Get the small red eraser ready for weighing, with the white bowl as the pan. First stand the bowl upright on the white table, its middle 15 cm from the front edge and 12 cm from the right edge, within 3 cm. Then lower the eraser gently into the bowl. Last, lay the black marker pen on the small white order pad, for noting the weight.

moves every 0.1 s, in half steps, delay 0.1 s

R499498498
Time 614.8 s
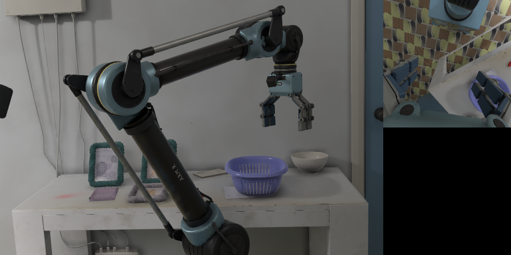C509 R566560605500600500436500577120

R504500509
R514504526
R528512553
R542518577502500500491
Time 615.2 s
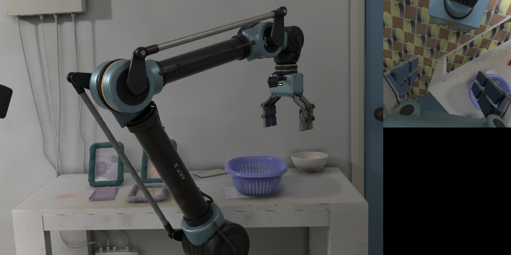C509 R569561610500600500436500577120

R554522596503500503500
R559526608505500503490
R562526613507500506500
R561526615511500507491
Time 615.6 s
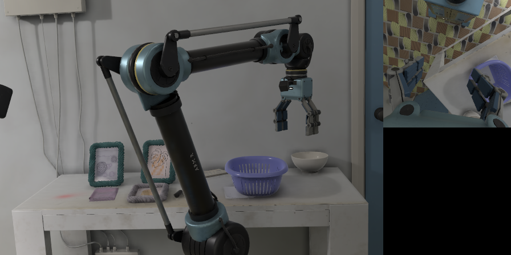C509 R580567631498600502436497577103

R561526615513500507500
R561526615514500510492
R563526615514500510500
R564526613514500510491
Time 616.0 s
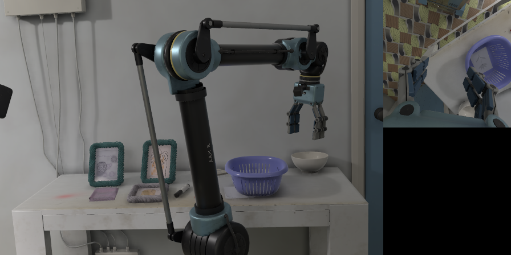C509 R591572651492599509436488576087

R564526613514500510500
R563526615516500510492
R563526615516502510500
R563526615514502510492
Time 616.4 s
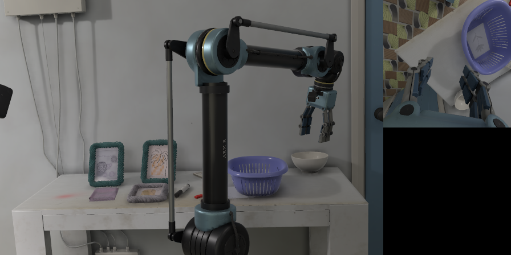C509 R605578677484597519438475575070

R565526616514500510500
R563526615514500508492
R564528613514500508500
R561530615513500507500
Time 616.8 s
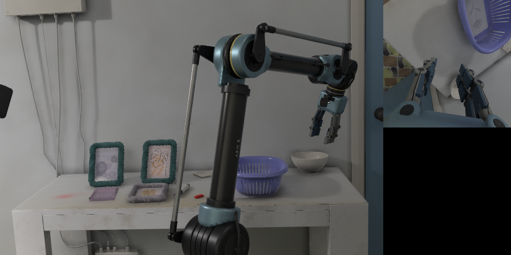C509 R618584701477594526440465572054

R559534614509500506500
R555538613507502504500
R549548608506502501500
R539554597
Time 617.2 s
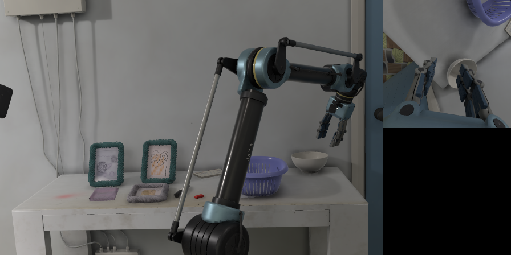C509 R629592724474592530442460571054

R522554576
R506548549
R496532522
R499514506
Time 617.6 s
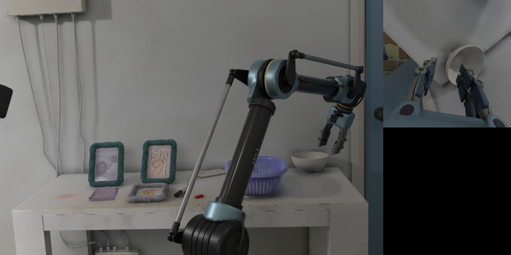C509 R631602735474592531442460570054

hold
hold
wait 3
R499496498
R497494497
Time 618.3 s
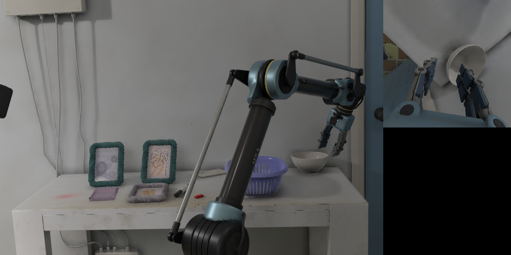C509 R632603735474591531442460570054

hold
hold
hold
R496510507
R492524514
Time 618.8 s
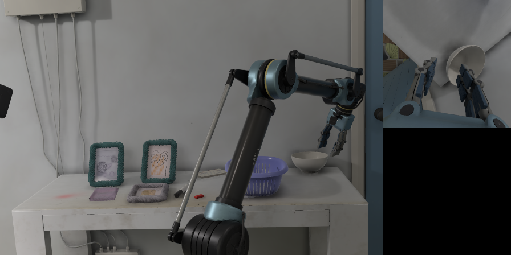C509 R631603735474591531442460570054

R486542523
R483552527500498502500
R483556527
R484552523
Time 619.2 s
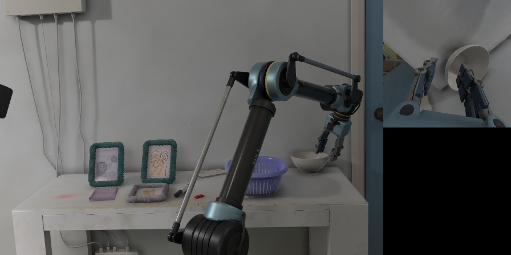C509 R629612740473591531441459570054

R486540515
R491530512
R495512505
R496502501
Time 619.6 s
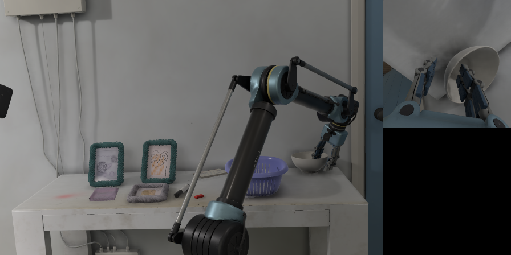C509 R627620743473591531442459570054

hold
hold
hold
R499496498500500500460
R500496498500500500460
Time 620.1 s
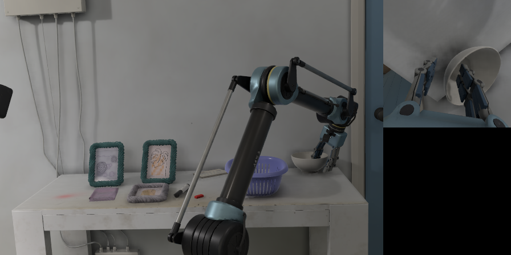C509 R626620743473591531441459570051

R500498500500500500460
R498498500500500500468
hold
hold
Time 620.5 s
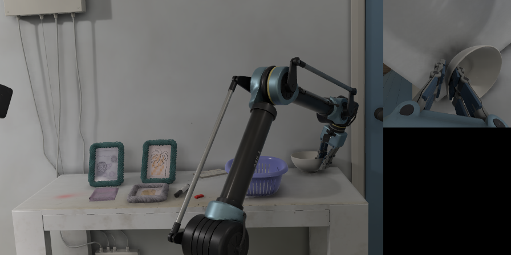C509 R626620743473591530442459570015

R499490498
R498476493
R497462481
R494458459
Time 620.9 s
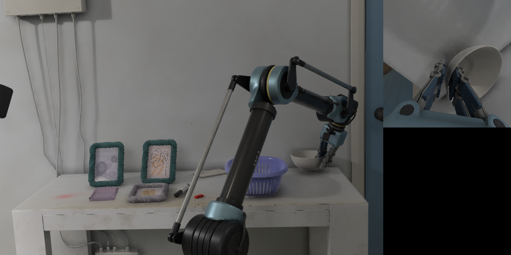C509 R626617742474592530441460570014

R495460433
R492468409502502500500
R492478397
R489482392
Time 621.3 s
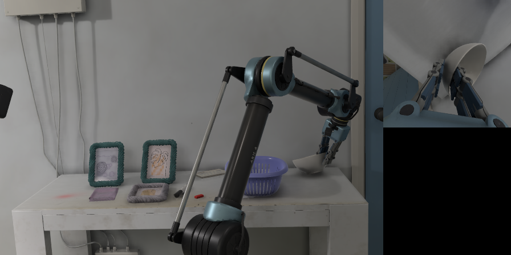C509 R625612726474591531442459571021

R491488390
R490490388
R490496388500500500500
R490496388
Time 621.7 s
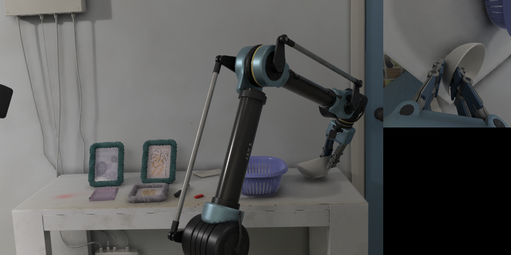C509 R623611704474591532442459570021

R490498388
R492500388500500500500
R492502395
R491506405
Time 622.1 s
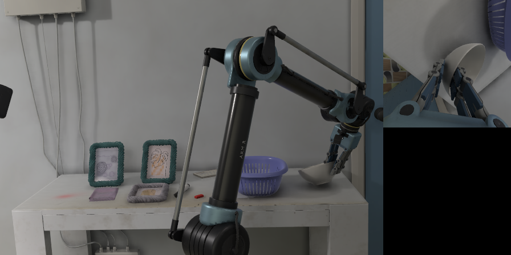C509 R622611684475591532442459570019

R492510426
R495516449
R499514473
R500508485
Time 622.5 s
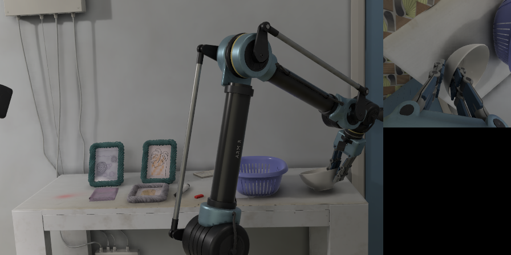C509 R621614671474591532442459570017

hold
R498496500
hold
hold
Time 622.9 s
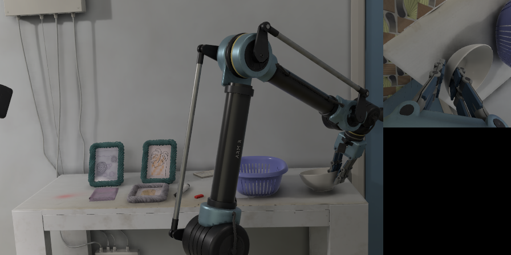C509 R621615670475592531442460571016

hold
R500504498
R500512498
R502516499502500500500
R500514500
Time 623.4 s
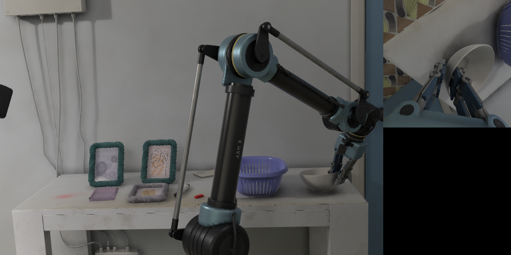C509 R621617670474591532442459571016

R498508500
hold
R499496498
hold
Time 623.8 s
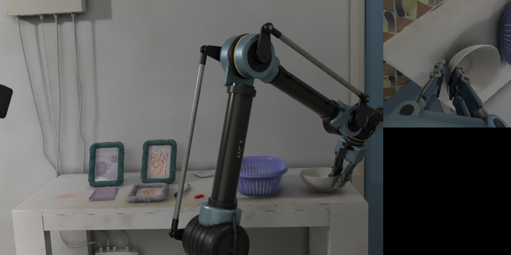C509 R621619670474591532442459570014

hold
R498498500500500500529
hold
hold
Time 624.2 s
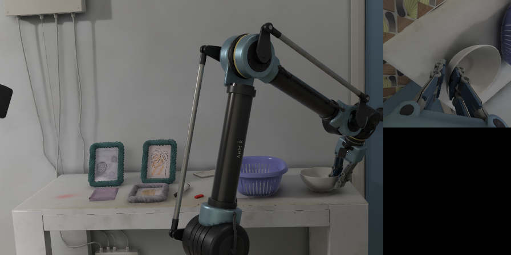C509 R621619670475592531442460571028

hold
hold
hold
R501486494
R505470489
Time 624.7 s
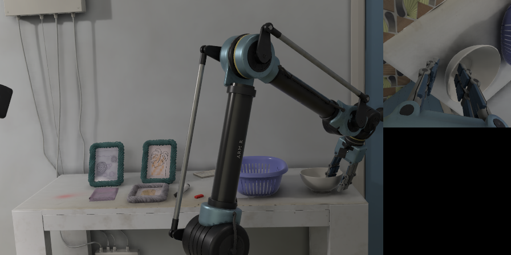C509 R621619670475591531442460571044

R504444483
R498424477
R479414476
R455420482
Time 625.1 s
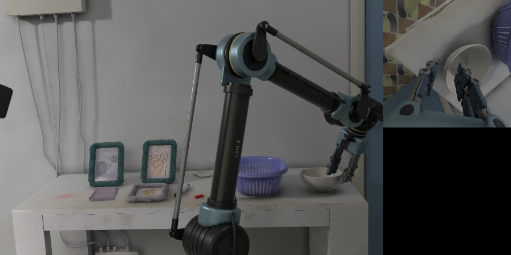C509 R622610668474591531442460571044

R426432491499500498500
R401444499497500497500
R381458506493500494500
R371472512491500494500
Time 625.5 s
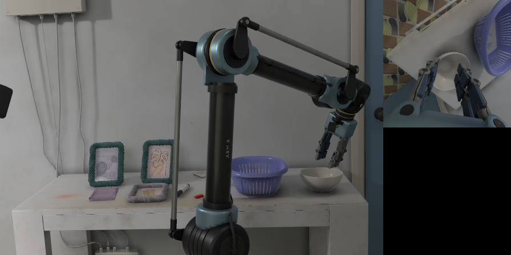C509 R606595666476592530441462571044

R366480515490500491500
R367486518490500491500
R366490517488500491500
R367490519488500491500
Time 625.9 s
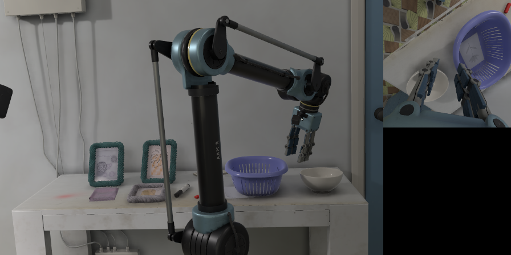C509 R580592669483596522439472574044

R367490519488500491500
R367490519487500493500
R365490519487500493500
R365490519487500493500
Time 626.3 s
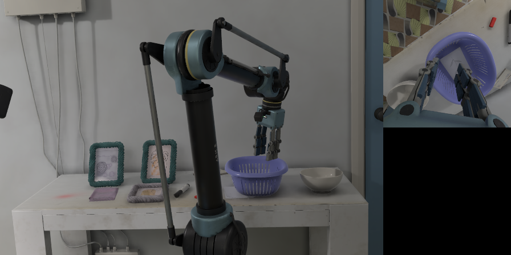C509 R557590672489598514438482576044

R367496519488500491500
R367502519487500493500
R369512520489500493500
R373524521491500496500
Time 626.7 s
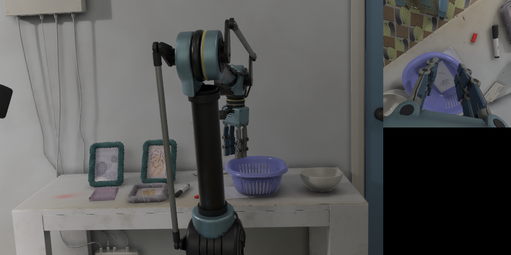C509 R527590676497600504437495577044

R386540518494500499500
R405556515496500501500
R429572511498500501500
R450586510
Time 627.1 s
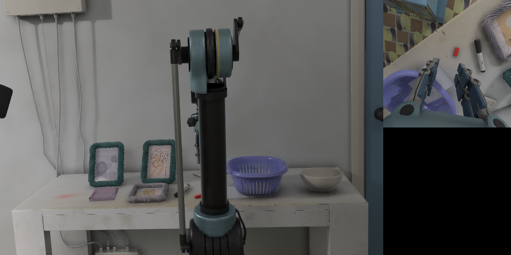C509 R506599679501600501437500578044

R470584505
R485570502
R496544499
hold
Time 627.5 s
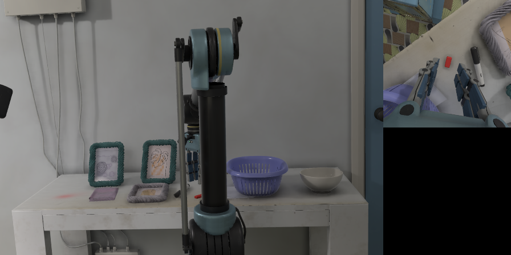C509 R501613680500600500437500578044

R499502498
hold
hold
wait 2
R498500500
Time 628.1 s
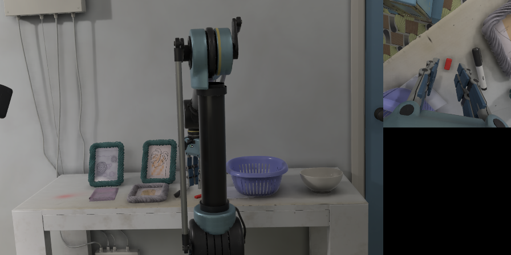C509 R501616680500600500437500578044

hold
hold
hold
R496512501
R494526500500500498500
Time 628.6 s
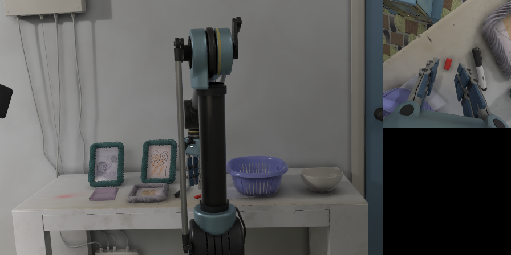C509 R501617680500600500437500578044

R494536500
R496536499
R498530500
R498522500
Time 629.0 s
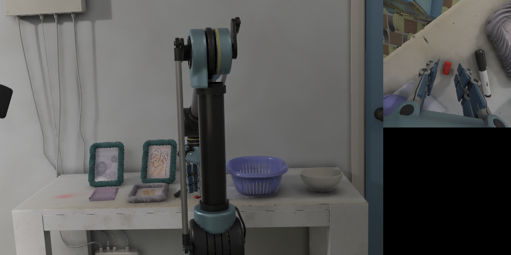C509 R500624681500600500437500578044

hold
R498502500
hold
hold
R499498498498500500460
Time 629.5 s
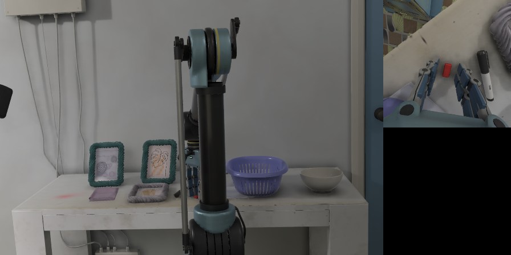C509 R500626681500600500437500578044

R499498498498500500460
R498500500500500500460
R496498499500500500469
hold
